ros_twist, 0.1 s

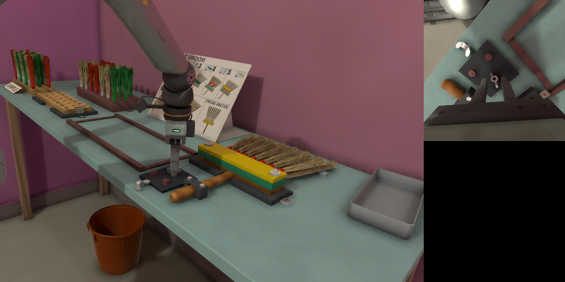R 522 209 41, 0 0 -100, 2 100 0, 29. Camera 513 -521 373, 13 93 -34, 99 -11 8

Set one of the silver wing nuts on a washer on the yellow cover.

twist: {linear: {x: -0.001, y: 0.001, z: -0.055}, angular: {x: 0.00, y: 0.00, z: 0.00}}
gripper: {position: 0.029}
